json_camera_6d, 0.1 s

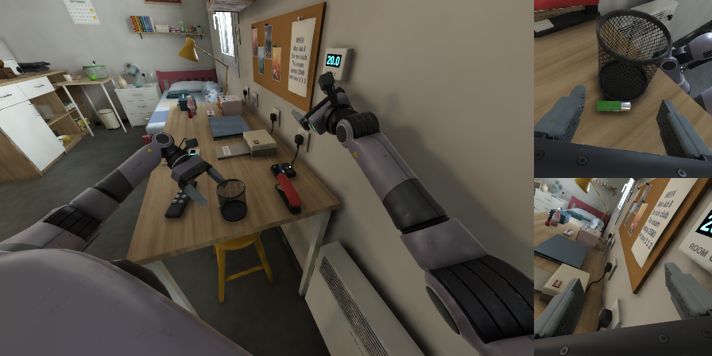R 125 -217 516, -25 -59 77, 76 -61 -22, 94. L -164 43 553, 73 68 5, -45 54 -71, 84. Camera 1170, 0 -80 -60
{"right": {"position": [0.125, -0.217, 0.516], "rotation": [-0.599, -0.530, -0.601, 0.760, -0.613, -0.216], "gripper": 0.094}, "left": {"position": [-0.164, 0.043, 0.553], "rotation": [0.515, -0.494, -0.701, -0.452, 0.538, -0.711], "gripper": 0.084}}

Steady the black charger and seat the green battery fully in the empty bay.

{"right": {"position": [0.125, -0.217, 0.516], "rotation": [-0.599, -0.530, -0.601, 0.759, -0.614, -0.216], "gripper": 0.094}, "left": {"position": [-0.164, 0.043, 0.553], "rotation": [0.514, -0.495, -0.700, -0.452, 0.538, -0.712], "gripper": 0.084}}
